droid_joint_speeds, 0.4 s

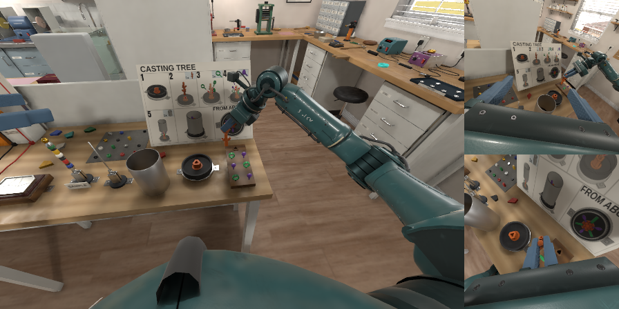R joints 58 31 -44 95 -113 80 -7, 567 -96 138, 37 49 -79, 80 -60 0, 10. L joints 29 36 24 124 -97 89 -10, 452 277 313, 70 -65 -29, -68 -74 2, 110. Torso joints 411. Base. Camera 109 -17 462, 70 -15 -70, -21 -98 0

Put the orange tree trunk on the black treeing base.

[0.06, -0.37, -0.17, 0.20, -0.32, 0.13, 0.53, 1.00, 0.01, 0.00, 0.00, 0.00, 0.00, 0.00, 0.00, 0.00, -0.001, 0.000, 0.000, 0.000]
